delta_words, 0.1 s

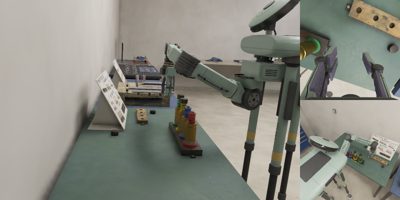R 104 302 1571, -7 100 -5, -44 1 90, 54. Base. Camera 485, 1 22 98, 100 -5 0

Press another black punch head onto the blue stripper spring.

R left 18 down 31 away 49 tipaway 1 cw 2 tipright 1
